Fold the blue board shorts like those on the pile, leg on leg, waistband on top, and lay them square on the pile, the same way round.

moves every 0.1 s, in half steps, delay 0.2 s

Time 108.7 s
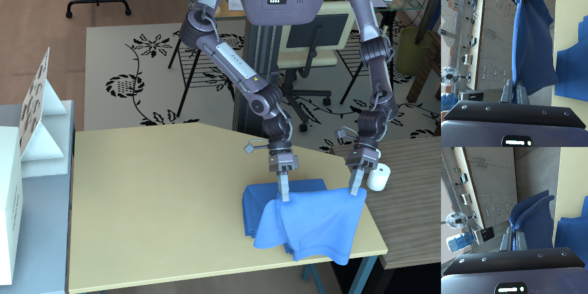C544 R556774479510566425491576565007e492696574 L604774485471561426491575565008e643737613

R496520525496500500500 L497520527497500499500
R496520525495502498500 L497518524496500500500
R497520524495502498500 L498520526496500500500
R497520524 L497520527495500498500
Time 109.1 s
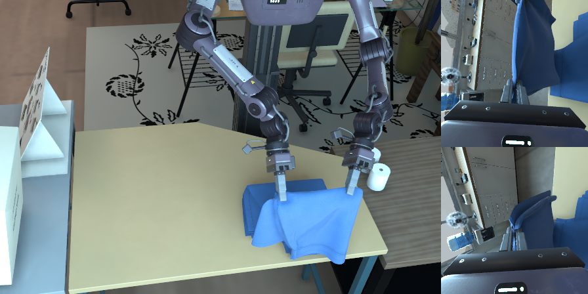C544 R555779483510564424491577563007e489699575 L603779490471559425491577563008e644741618

R496520525497500499500e503508501 L497520527
R497518527496500500500e498502501 L498520526497500499500
R496518525496500500500 L496520525496500500500
R496520525496500500500 L496520525
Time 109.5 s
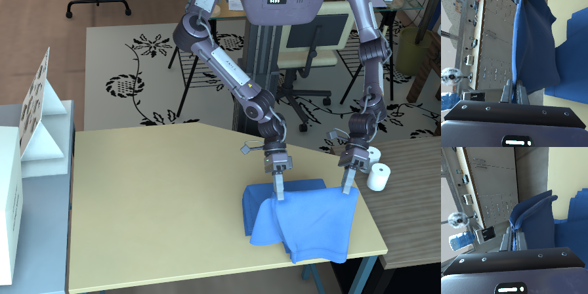C544 R554784487510562422492578562007e488700576 L603783494471557423492579561008e645743622

R496520525 L496518525497500499500
R497518527496500497500 L497518527497500499500
R496518525 L497518524496498500500
R496518525497500499500 L497518524
